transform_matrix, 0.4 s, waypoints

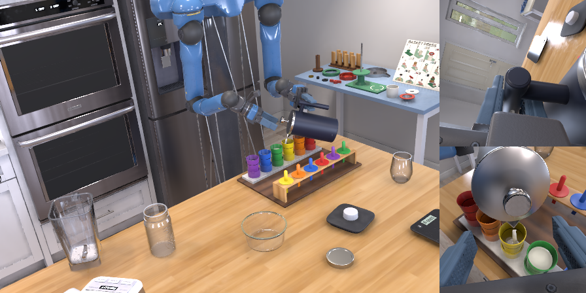R 462 -48 196, 56 63 -53, 80 -58 16, 94. L 566 78 279, 99 -6 -10, -11 -20 -97, 24. Base. Camera 2049 -1092 1049, -81 39 -44, 48 87 -11
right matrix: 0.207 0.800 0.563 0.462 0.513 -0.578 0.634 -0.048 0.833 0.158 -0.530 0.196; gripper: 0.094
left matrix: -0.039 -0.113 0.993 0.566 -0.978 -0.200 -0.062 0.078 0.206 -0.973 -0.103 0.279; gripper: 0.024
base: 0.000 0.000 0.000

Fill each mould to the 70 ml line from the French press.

right matrix: 0.206 0.800 0.563 0.461 0.513 -0.579 0.634 -0.048 0.833 0.159 -0.530 0.196
left matrix: -0.040 -0.108 0.993 0.564 -0.981 -0.186 -0.060 0.077 0.191 -0.977 -0.098 0.283; gripper: 0.000
